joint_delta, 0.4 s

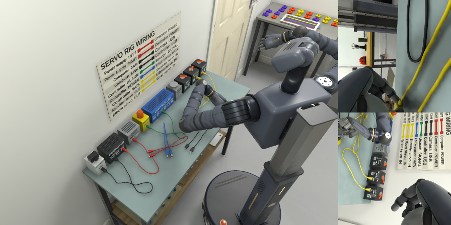R joints 95 73 -73 122 97 -54 -49, 508 -219 341, 67 -4 -74, 6 100 0, 17, tips 15 25 124, 15 69 125, 6 43 74, -10 40 66, -22 39 60. L joints 36 26 -47 89 97 -97 -142, 410 37 19, 6 -67 -74, 100 9 0, 0, tips 15 -36 123, 16 -58 124, 7 -44 64, -9 -41 57, -21 -41 51. Torso joints 705. Base. Camera -531 743 1172, 64 -23 -73, -33 -94 0

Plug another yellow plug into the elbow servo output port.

R500500500500500500500499t500500500i500500500m500500500r500500500l500500500 L510504508521512491525499t502483494i503517493m500499499r499498499l500500500 B500500500
